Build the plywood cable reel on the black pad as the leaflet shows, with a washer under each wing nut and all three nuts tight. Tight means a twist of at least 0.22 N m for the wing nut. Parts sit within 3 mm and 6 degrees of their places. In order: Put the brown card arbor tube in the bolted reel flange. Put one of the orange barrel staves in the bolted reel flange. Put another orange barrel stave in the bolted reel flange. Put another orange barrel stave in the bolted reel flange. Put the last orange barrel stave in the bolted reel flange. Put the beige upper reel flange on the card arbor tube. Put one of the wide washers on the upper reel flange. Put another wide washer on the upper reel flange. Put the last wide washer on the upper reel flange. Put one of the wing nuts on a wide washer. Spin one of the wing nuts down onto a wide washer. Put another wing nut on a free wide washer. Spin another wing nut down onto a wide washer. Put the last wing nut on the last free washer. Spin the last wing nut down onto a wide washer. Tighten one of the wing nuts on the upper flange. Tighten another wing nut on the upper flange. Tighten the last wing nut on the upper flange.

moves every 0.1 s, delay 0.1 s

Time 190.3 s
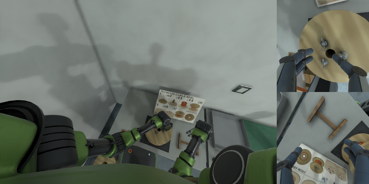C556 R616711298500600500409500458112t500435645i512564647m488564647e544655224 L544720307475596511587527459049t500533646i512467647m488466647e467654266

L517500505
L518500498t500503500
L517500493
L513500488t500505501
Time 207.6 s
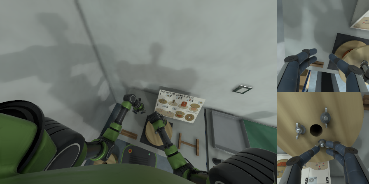C556 R545724314497599512400496508018t500482645i512517646m488517646e560657229 L501711338500600500598500478030t500524646i512477647m488477647e450657262

R499481498500489500500
R498476494500484498500
R496477489499474497500
R494483485499463495500
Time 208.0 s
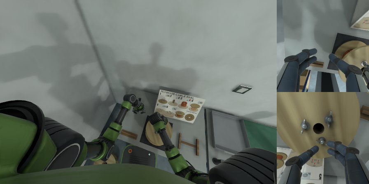C556 R545719313496599511400497494021t500481645i512519646m488519646e560656227 L501711338500600500598500478030t500524646i512477647m488477647e450657262

R493488483499455495500
R493493481499451494500
R493496481498449495500
R493498481498449495500
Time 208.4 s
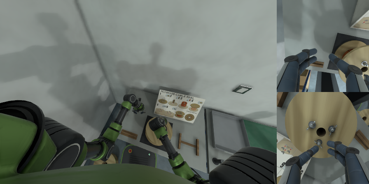C556 R543715308497600507415502447021t500481645i512519646m488519646e565655218 L501711338500600500598500478030t500524646i512477647m488477647e450657262

R493499481498449496500
R493500481498449497500
R493500481498449497500
R493501483499454498500
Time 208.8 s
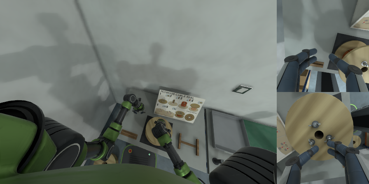C556 R540715302499600502464502407021t500481645i512519646m488519646e571650207 L501711338500600500598500478030t500524646i512477647m488477647e450657262

R494503485499460499500
R495505489499469499500
R497506492500479500500
R498505495500488500500
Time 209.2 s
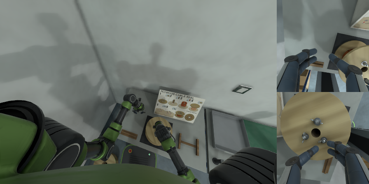C556 R538716298500600501499501400021t500481645i512519646m488519646e572649202 L501711338500600500598500478030t500524646i512477647m488477647e450657263

hold
hold
hold
hold
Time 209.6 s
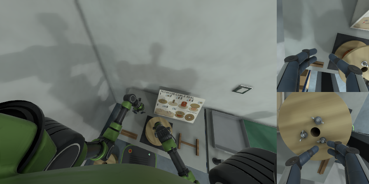C556 R538717297500600501506501400021t500481645i512519646m488519646e571648200 L501711338500600500598500478030t500524646i512477647m488477647e450657263

hold
hold
hold
R500500498
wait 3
R499501499500503500500t500502500i500498500m500498500
R499502499500506500500t500503499
R499504499500500500500t500502500
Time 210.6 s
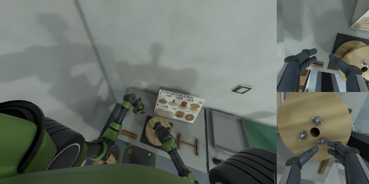C556 R538717297500600501506501400021t500481645i512519646m488519646e572648200 L501711338500600500598500478030t500524646i512477647m488477647e450657263

R500506499500493500500t500502500i500498500
R500509499500489500500t500499500i500501500m500501500
R500511499500490500500t500499500i500499500m500499500
R499512499
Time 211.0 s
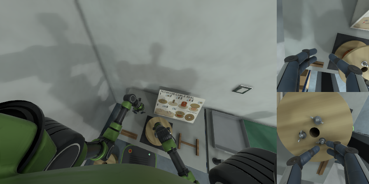C556 R538719297500600500509500400017t500483645i512517646m488517646e571648200 L501711338500600500598500478030t500524646i512477647m488477647e450657263

R499511499500498500500i500499500
R499508499500507500500
R499505500500516500500
R500502500500523500500
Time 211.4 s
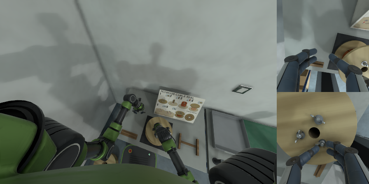C556 R538723297500600500512500401017t500482645i512516646m488516646e570648201 L501711338500600500598500478030t500524646i512477647m488477647e450657263

R500501501500527500500
R500500501501528500500
R500500501501529500500
R500500501500528500500i500501500
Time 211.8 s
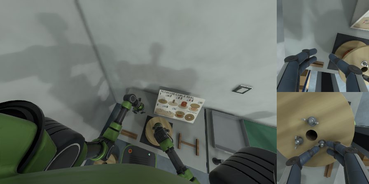C556 R538724297499600500485500401017t500482645i512516646m488516646e573649204 L501711338500600500598500478030t500524646i512477647m488477647e450657263

R500500501500528500500t500501501
R500501501500528499500
R501501500500529499500
R501501500500529500500
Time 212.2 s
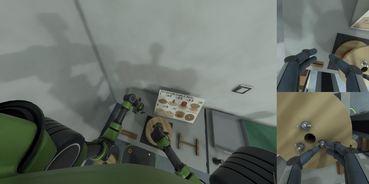C556 R538724298499600500456500410017t500483646i512517646m488516646e573651209 L501711338500600500598500478030t500524646i512477647m488477647e450657263

R501500500500528500500i500500501
R501500500500528500500
R501500500500528500500
R501501500499528500500
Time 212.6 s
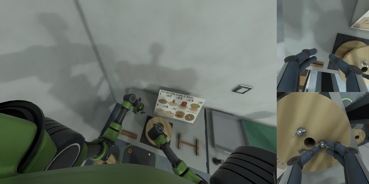C556 R538724298499600501430500429017t500483646i512517647m488516646e572653213 L501711338500600500598500478030t500524646i512477647m488477647e450657262

R501501499499528500500
R501501499499528500500t500499500
R501501499500528500500t500499499
R502501499502528501500i500499499
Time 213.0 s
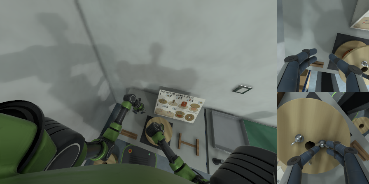C556 R539724299499600501411500454017t500483646i512517647m488516646e569654218 L501711338500600500598500478030t500524646i512477647m488477647e450657262

R502501498504529503500
R502500498506529504500
R502500497508529504500
R502500497509528504500
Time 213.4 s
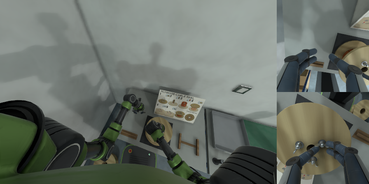C556 R539724299498600505401498483017t500482645i512517646m488516646e567655220 L501711338500600500598500478030t500524646i512477647m488477647e450657262

R502501497509528503500t500503499i500497499m500498499
R502501497509528503500t500504499i500496499m500497499
R501501497509528502500
R500501497508523501500
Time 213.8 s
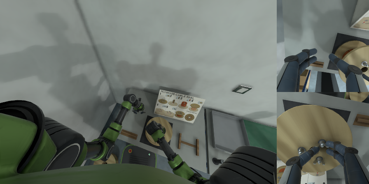C556 R540724298497599516401495514015t500484644i512517646m488515646e567654219 L501711338500600500598500478030t500524646i512477647m488477647e450657262

R500501497507518500500
R500501497506513500500
R500501497506511500500
R499501497506510500500
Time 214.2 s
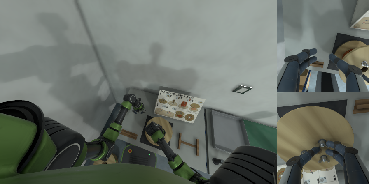C556 R540724298501597524406493534014t500484644i512517647m488514645e568654219 L501711338500600500598500478030t500524646i512477647m488477647e450657262

R499501497507510500500
R500500499499498500500
hold
hold
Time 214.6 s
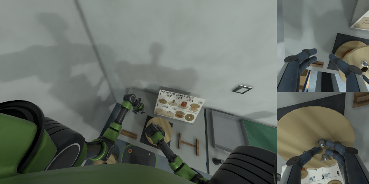C556 R540724298503596528409492540014t500485644i512517647m488514645e569654219 L501711338500600500598500478030t500524646i512477647m488477647e450657262

hold
hold
R499499499500493500500t500501500i500496499
R499499499500487500500t500499500i500498499m500502500
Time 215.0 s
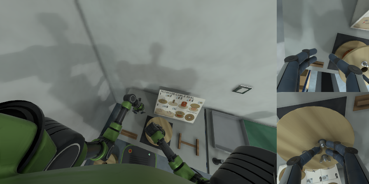C556 R540724298502597526408492537013t500485644i512517647m488514645e569654219 L501711338500600500598500478030t500524646i512477647m488477647e450657262

R499500500500482500500t500497501i500501500m500504501
R500498500500482500500t500496501i500503500m500505501
R500491500500487500500t500496501m500504501
R501482499500490500500
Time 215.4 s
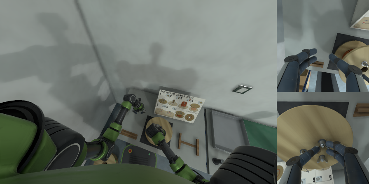C556 R540724298498597526403492522017t500483645i512517646m488516646e570654217 L501711338500600500598500478030t500524646i512477647m488477647e450657262

R503477500499485497500
R507477501498476494500
R511482501496466491500
R514488501495459490500
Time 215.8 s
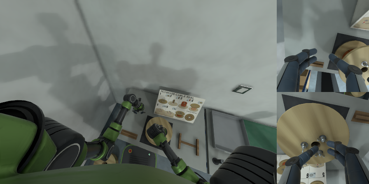C556 R541718299496597524400495505021t500480645i512519646m488518646e571653214 L501711338500600500598500478030t500524646i512477647m488477647e450657262

R515493501494454489500
R516495502494452490500
R516497502494451491500
R516498502494451492500
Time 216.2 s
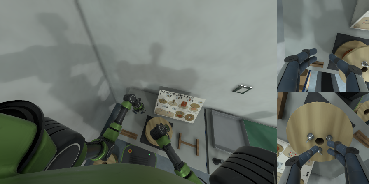C556 R545715299497599515409503458021t500480645i512519646m488518646e572651208 L501711338500600500598500478030t500524646i512477647m488477647e450657263

R515499501494451493500
R515500501494452495500
R514501502495456496500
R513502502496462497500
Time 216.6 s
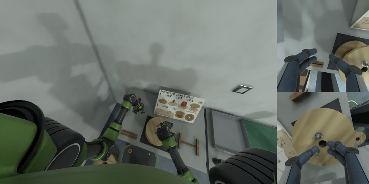C556 R550715300498600505444503417021t500480645i512519646m488518646e568649201 L501711338500600500598500478030t500524646i512477647m488477647e450657263

R510505502497472498500
R507506501498481499500
R504505501499489499500
hold
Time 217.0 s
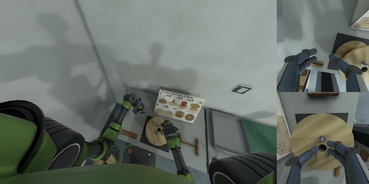C556 R554716300499600500477500403021t500480645i512519646m488518646e561648199 L501711338500600500598500478030t500524646i512477647m488477647e450657263

hold
hold
hold
hold
R500501499500504500500t500501500i500499500m500499500
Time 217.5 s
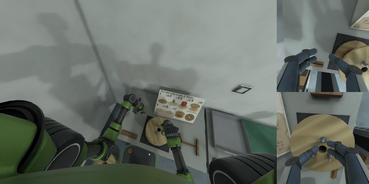C556 R554717301500600500482500402021t500480645i512519646m488518646e560648199 L501711338500600500598500478030t500524646i512477647m488477647e450657263

R500503499500506500500t500505499i500496499m500497499
R500505498500501500500t500501500i500499500m500499500
R499507498500494500500t500504499i500497499m500497499
R499509497501491500500t500500501i500500501m500500501
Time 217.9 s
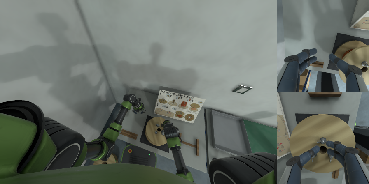C556 R554719300500600499480499402017t500483645i512517646m488517646e561648199 L501711338500600500598500478030t500524646i512477647m488477647e450657263

R500511498501493500500t500503499i500498499m500498499
R500512498500496500500t500499501i500501501m500501501
R500511499500499500500
R499508500500508500500t500498501i500501501m500501501
